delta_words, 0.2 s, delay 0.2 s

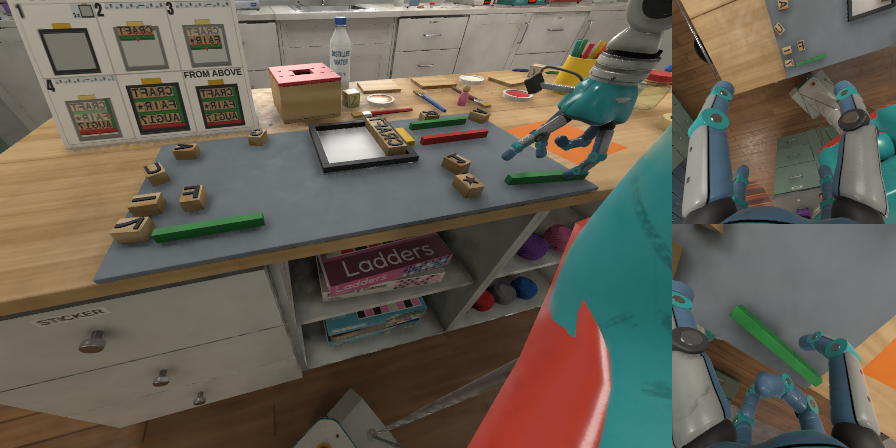R 384 226 384, -1 100 0, 99 1 12, 68, tips 0 -98 105, 30 0 124, 0 -17 79, -33 0 124. L -321 -265 182, 0 100 0, 74 0 67, 126, tips 0 73 123, 73 0 123, 0 -73 123, -73 0 123. Base. Head -42 45. Camera 275, 0 71 71, 100 0 0

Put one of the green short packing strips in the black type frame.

R right 1 down 22 near 1 open 1t500501500i500500500m500500500r500500500 L right 0 B500500500
